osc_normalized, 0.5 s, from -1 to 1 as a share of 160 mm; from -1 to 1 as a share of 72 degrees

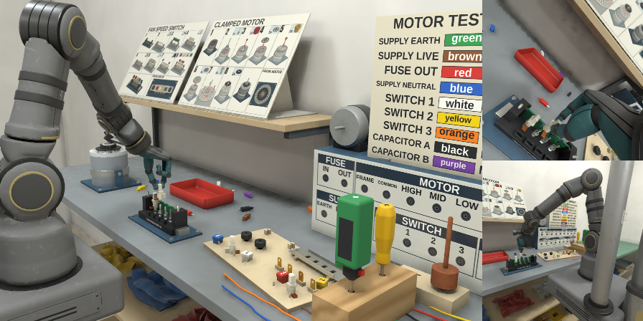R 419 203 110, 2 -1 -100, 100 -6 2, 0, tips 13 29 105, 13 47 106, 6 38 52. Base. Camera -135 -810 442, 61 76 -23, 78 -63 0

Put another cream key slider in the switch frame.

[-0.002, -0.002, 0.002, 0.000, 0.000, 0.000, 0.99, 0.000, 0.000, 0.000, 0.000, 0.000, 0.000, 0.000, 0.000, 0.000, 0.000, 0.000, 0.000]
